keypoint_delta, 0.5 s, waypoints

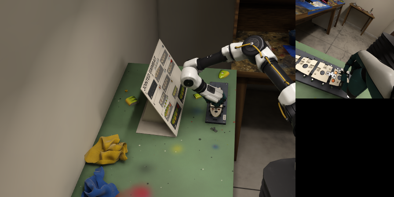R 259 1151 1368, 14 97 20, 96 -8 -26, 1, tips 18 34 106, 19 57 108, 7 44 67, -10 42 59, -22 40 54. Base. Camera 1226, -3 63 78, 100 5 0

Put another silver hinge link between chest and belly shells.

R526524588493501493485503496t500503498i501496498m500500500r500500500l501500501 B500500500
